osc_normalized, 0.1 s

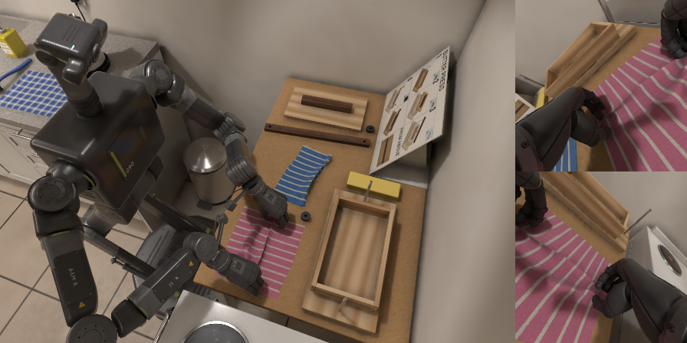R 446 -146 13, 1 1 -100, 100 5 1, 15, tips 16 30 122, 21 58 123, 4 63 124, -12 61 122, -27 88 110. L 454 53 15, 0 0 -100, -99 12 0, 31, tips 15 -23 125, 21 -77 126, 4 -62 125, -12 -47 122, -28 -49 109. Base. Camera 659 -444 1045, -25 52 -81, 93 35 -6

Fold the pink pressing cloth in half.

[0.002, -0.001, -0.012, 0.000, 0.000, 0.000, 0.87, -0.004, 0.007, -0.005, 0.000, 0.000, 0.000, 0.000, -0.008, -0.003, 0.000, -0.017, 0.000, 0.000, 0.000, 0.000, 0.000, 0.000, 0.000, 0.000, 0.000, 0.000, 0.42, 0.000, 0.000, 0.000, 0.000, 0.000, 0.000, 0.000, 0.006, 0.000, 0.000, 0.000, 0.000, 0.000, 0.000, 0.000, 0.000, 0.000, 0.000]
